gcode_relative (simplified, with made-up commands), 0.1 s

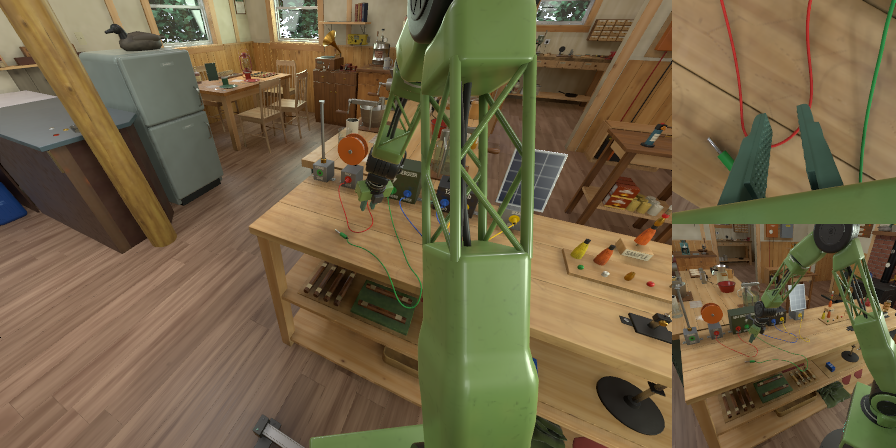R 805 -1 950, 37 7 -93, 20 -98 0, 26. Base. Head -6 38. Camera 26 186 1502, 78 -8 -62, -10 -100 0

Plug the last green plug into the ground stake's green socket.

G91 G1 X-11.7 Y11.5 Z-2.9 A0.0 B-0.2 C4.0 S26.5
